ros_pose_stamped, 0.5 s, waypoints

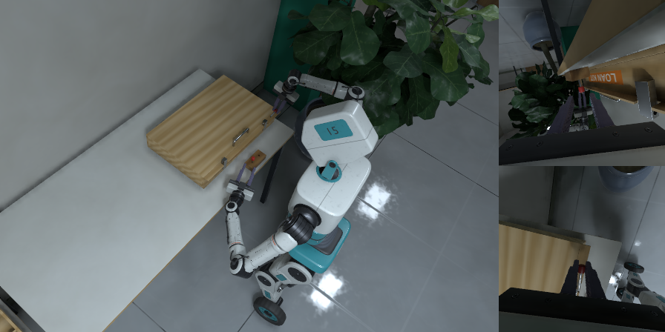R 508 -446 946, 16 3 -99, -99 -1 -16, 16. L 431 -80 876, 27 -96 -4, 96 27 10, 40. Base. Camera -17 987 2528, 22 -53 -82, -82 -55 13
right_pose: {position: {x: 0.5084, y: -0.4456, z: 0.9463}, orientation: {x: -0.708, y: 0.702, z: -0.044, w: 0.067}}
right_gripper: {position: 0.0161}
left_pose: {position: {x: 0.4313, y: -0.0799, z: 0.8758}, orientation: {x: 0.463, y: 0.555, z: -0.389, w: 0.571}}
left_gripper: {position: 0.0397}
base: {forward: 0.0000, left: 0.0000, turn_left: 0.000}

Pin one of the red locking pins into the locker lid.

right_pose: {position: {x: 0.5151, y: -0.4414, z: 0.9217}, orientation: {x: -0.676, y: 0.737, z: -0.006, w: -0.001}}
right_gripper: {position: 0.0000}
left_pose: {position: {x: 0.4402, y: -0.1147, z: 0.8697}, orientation: {x: 0.417, y: 0.573, z: -0.415, w: 0.571}}
base: {forward: -0.0001, left: 0.0000, turn_left: 0.000}
